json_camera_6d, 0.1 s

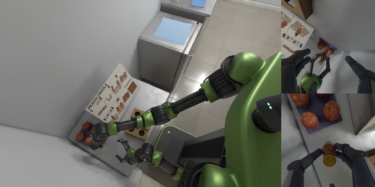R -271 333 887, -7 35 93, 62 -71 32, 29, tips 0 -23 144, 12 23 146, -12 23 146. L -146 368 864, -75 -13 65, -16 99 1, 89, tips 0 54 145, 12 -53 146, -12 -53 147. Base. Camera 1036, -4 -44 -90
{"right": {"position": [-0.271, 0.333, 0.887], "rotation": [-0.779, -0.604, 0.168, 0.623, -0.715, 0.319], "gripper": 0.029, "thumb": [0.000, -0.023, 0.144], "index": [0.012, 0.023, 0.146], "middle": [-0.012, 0.023, 0.146]}, "left": {"position": [-0.146, 0.368, 0.864], "rotation": [0.641, 0.092, 0.762, -0.157, 0.987, 0.013], "gripper": 0.089, "thumb": [0.000, 0.054, 0.145], "index": [0.012, -0.053, 0.146], "middle": [-0.012, -0.053, 0.147]}, "base": [0.000, 0.000, 0.000]}

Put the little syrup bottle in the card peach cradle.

{"right": {"position": [-0.221, 0.290, 0.887], "rotation": [-0.824, -0.547, 0.148, 0.562, -0.754, 0.339], "gripper": 0.014, "thumb": [0.000, -0.010, 0.140], "index": [0.012, 0.012, 0.143], "middle": [-0.012, 0.013, 0.143]}, "left": {"position": [-0.145, 0.368, 0.864], "rotation": [0.641, 0.093, 0.761, -0.157, 0.988, 0.012], "gripper": 0.090, "thumb": [0.000, 0.054, 0.145], "index": [0.012, -0.053, 0.146], "middle": [-0.012, -0.053, 0.147]}, "base": [0.000, 0.000, 0.000]}
